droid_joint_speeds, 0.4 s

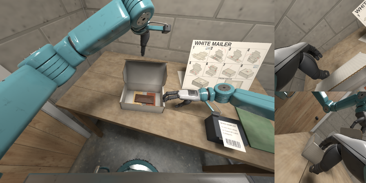R joints 63 67 -81 102 149 -38 -95, 438 -183 68, 11 49 -86, 16 85 50, 73, tips 15 3 124, 21 90 126, 4 91 125. L joints 93 4 -64 82 38 -92 57, 606 -29 284, 15 -2 -99, -98 11 -15, 52, tips 15 -13 124, 21 -80 125, 4 -81 125. Torso joints 271. Base. Head 0 52. Camera 156 1 519, 62 0 -78, 0 -100 0

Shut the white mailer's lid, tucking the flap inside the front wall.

[0.00, 0.00, 0.00, 0.00, 0.00, 0.00, 0.00, 0.39, 0.000, 0.000, 0.000, -0.001, 0.000, -0.003, 0.000, 0.000, 0.000, 0.01, -0.06, 0.01, -0.19, 0.04, 0.05, -0.10, 0.41, 0.000, 0.000, 0.000, 0.000, 0.000, 0.000, 0.000, 0.000, 0.000, 0.000, 0.000, 0.000, 0.000, 0.00, 0.00]
